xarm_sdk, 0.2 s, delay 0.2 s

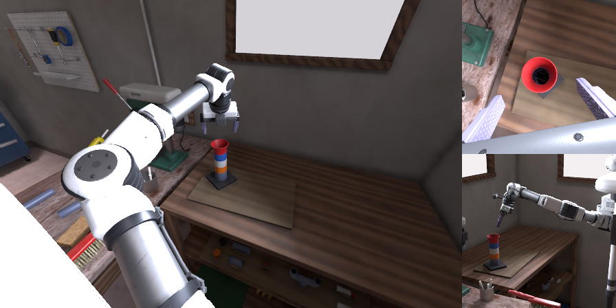R 746 414 299, 33 27 -91, 63 -78 0, 104. Base. Camera 245 47 619, 69 44 -57, 53 -85 0
arm.set_servo_cartesian([746.4, 414.2, 298.5, -179.9, -24.9, 39.0])
arm.set_gripper_position(800)
base.move(0.0, 0.0, 0.0)

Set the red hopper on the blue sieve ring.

finish()
